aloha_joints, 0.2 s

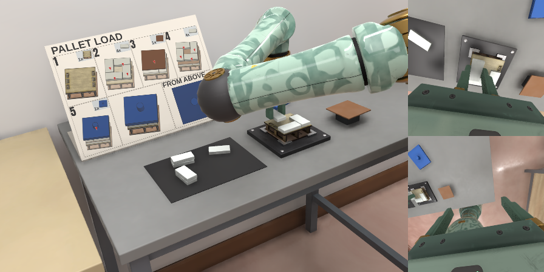R joints 142 40 -104 103 -96 120 -160, 425 -181 345, 0 0 -100, 0 -100 0, 110. L joints 72 50 -66 116 119 -124 -78, 443 231 74, 0 0 -100, -2 -100 0, 25. Torso joints 299. Camera -325 794 539, 79 -37 -48, -47 -88 -9
[1.259, 0.879, -1.149, 2.016, 2.078, -2.160, -1.357, 0.23, 2.475, 0.691, -1.807, 1.792, -1.678, 2.102, -2.787, 1.00, 0.299]

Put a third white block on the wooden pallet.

[1.254, 0.880, -1.147, 2.015, 2.072, -2.156, -1.360, 0.15, 2.475, 0.691, -1.807, 1.792, -1.678, 2.102, -2.788, 1.00, 0.299]
